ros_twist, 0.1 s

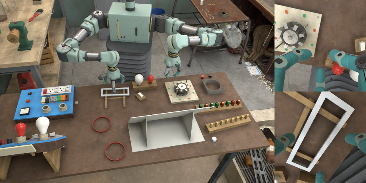R 389 -62 865, 0 1 -100, -98 -17 0, 97, tips 0 -56 147, 49 28 147, -49 28 146. L 387 294 1005, -2 0 -100, 83 -55 -2, 36, tips 0 26 147, 23 -13 147, -23 -13 147. Base. Camera 1386 199 1903, -68 -7 -73, -11 99 1

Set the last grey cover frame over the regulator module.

right_twist: {linear: {x: 0.001, y: 0.010, z: -0.056}, angular: {x: -0.08, y: -0.09, z: 0.00}}
right_gripper: {position: 0.096}
right_thumb: {thumb_x: 0.000, thumb_y: 0.000, thumb_z: 0.000}
right_index: {index_x: 0.000, index_y: 0.000, index_z: 0.000}
right_middle: {middle_x: 0.000, middle_y: 0.000, middle_z: 0.000}
left_twist: {linear: {x: 0.000, y: 0.000, z: 0.000}, angular: {x: 0.00, y: 0.00, z: 0.00}}
left_gripper: {position: 0.036}
left_thumb: {thumb_x: 0.000, thumb_y: 0.000, thumb_z: 0.000}
left_index: {index_x: 0.000, index_y: 0.000, index_z: 0.000}
left_middle: {middle_x: 0.000, middle_y: 0.000, middle_z: 0.000}
cmd_vel: {linear: {x: 0.000, y: 0.000}, angular: {z: 0.00}}
